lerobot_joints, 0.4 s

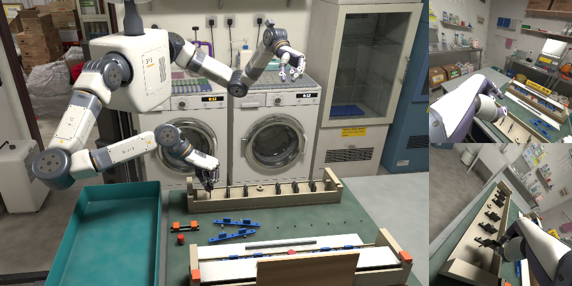R joints 6 58 -20 131 34 -63 21, 463 -256 87, 18 -9 -98, 90 43 12, 0, tips 15 37 125, 17 50 125, 6 45 65, -10 42 58, -22 41 52. L joints 55 21 -22 99 61 -75 49, 623 43 374, 0 -78 -62, -98 12 -15, 8, tips 15 -30 125, 15 -63 126, 6 -43 74, -10 -41 66, -21 -39 60. Torso joints 778. Camera 834 -1050 717, -36 80 -47, 92 40 -1
{"right_j1.pos": 5.7, "right_j2.pos": 57.8, "right_j3.pos": -20.3, "right_j4.pos": 131.2, "right_j5.pos": 33.8, "right_j6.pos": -63.0, "right_j7.pos": 20.5, "right_grip.pos": 0, "right_thumb_x.pos": 14.9, "right_thumb_y.pos": 37.2, "right_thumb_z.pos": 124.7, "right_index_x.pos": 16.8, "right_index_y.pos": 50.5, "right_index_z.pos": 125.2, "right_middle_x.pos": 6.2, "right_middle_y.pos": 44.6, "right_middle_z.pos": 65.0, "right_ring_x.pos": -9.8, "right_ring_y.pos": 41.6, "right_ring_z.pos": 57.6, "right_little_x.pos": -21.8, "right_little_y.pos": 41.1, "right_little_z.pos": 52.0, "left_j1.pos": 55.2, "left_j2.pos": 20.7, "left_j3.pos": -21.6, "left_j4.pos": 99.3, "left_j5.pos": 60.7, "left_j6.pos": -74.5, "left_j7.pos": 49.4, "left_grip.pos": 8, "left_thumb_x.pos": 14.8, "left_thumb_y.pos": -30.3, "left_thumb_z.pos": 124.6, "left_index_x.pos": 15.1, "left_index_y.pos": -63.2, "left_index_z.pos": 125.6, "left_middle_x.pos": 6.4, "left_middle_y.pos": -43.4, "left_middle_z.pos": 74.1, "left_ring_x.pos": -9.5, "left_ring_y.pos": -40.7, "left_ring_z.pos": 65.9, "left_little_x.pos": -21.1, "left_little_y.pos": -39.1, "left_little_z.pos": 59.5, "t1.pos": 778.4}

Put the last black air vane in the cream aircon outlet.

{"right_j1.pos": 5.5, "right_j2.pos": 57.6, "right_j3.pos": -20.5, "right_j4.pos": 130.9, "right_j5.pos": 33.5, "right_j6.pos": -62.6, "right_j7.pos": 20.4, "right_grip.pos": 0, "right_thumb_x.pos": 16.6, "right_thumb_y.pos": 46.3, "right_thumb_z.pos": 121.9, "right_index_x.pos": 17.0, "right_index_y.pos": 48.5, "right_index_z.pos": 123.2, "right_middle_x.pos": 6.2, "right_middle_y.pos": 44.6, "right_middle_z.pos": 64.9, "right_ring_x.pos": -10.0, "right_ring_y.pos": 41.0, "right_ring_z.pos": 58.2, "right_little_x.pos": -21.3, "right_little_y.pos": 40.7, "right_little_z.pos": 52.0, "left_j1.pos": 55.2, "left_j2.pos": 20.7, "left_j3.pos": -21.6, "left_j4.pos": 99.3, "left_j5.pos": 60.7, "left_j6.pos": -74.5, "left_j7.pos": 49.4, "left_grip.pos": 8, "left_thumb_x.pos": 14.7, "left_thumb_y.pos": -30.4, "left_thumb_z.pos": 124.6, "left_index_x.pos": 14.9, "left_index_y.pos": -63.3, "left_index_z.pos": 125.6, "left_middle_x.pos": 6.3, "left_middle_y.pos": -43.5, "left_middle_z.pos": 73.5, "left_ring_x.pos": -9.5, "left_ring_y.pos": -40.8, "left_ring_z.pos": 66.0, "left_little_x.pos": -20.8, "left_little_y.pos": -39.0, "left_little_z.pos": 59.5, "t1.pos": 778.4}
